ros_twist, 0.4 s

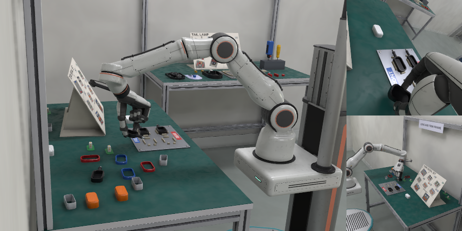R 604 -221 865, 0 1 -100, -79 -61 0, 19, tips 21 38 176, 21 94 178, 9 64 89, -14 60 80, -31 60 72. Base. Camera 966 1349 1459, -31 -90 -31, -95 31 4

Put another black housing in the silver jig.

twist: {linear: {x: -0.087, y: -0.005, z: 0.000}, angular: {x: -0.01, y: -0.01, z: -0.71}}
gripper: {position: 0.004}
thumb: {thumb_x: 0.000, thumb_y: 0.000, thumb_z: 0.000}
index: {index_x: 0.000, index_y: 0.000, index_z: 0.000}
middle: {middle_x: 0.000, middle_y: 0.000, middle_z: 0.000}
ring: {ring_x: 0.000, ring_y: 0.000, ring_z: 0.000}
little: {little_x: 0.000, little_y: 0.000, little_z: 0.000}
cmd_vel: {linear: {x: 0.000, y: 0.000}, angular: {z: 0.000}}
